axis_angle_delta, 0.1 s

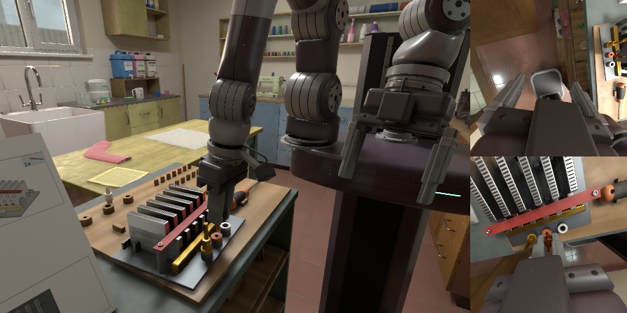R 296 -303 89, -1 -14 -99, -100 10 -1, 16. L 288 -39 214, 27 -11 -96, -40 -92 0, 94. Base. Camera 678 -71 365, -84 -43 -33, -46 89 1

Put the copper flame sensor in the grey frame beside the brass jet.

right position: 0.2 0.0 -0.1; rotation: 0.07 0.06 -1.00 0.5; gripper: 0.0
left position: 0.0 0.0 0.0
base: 0.0 0.0 0.0
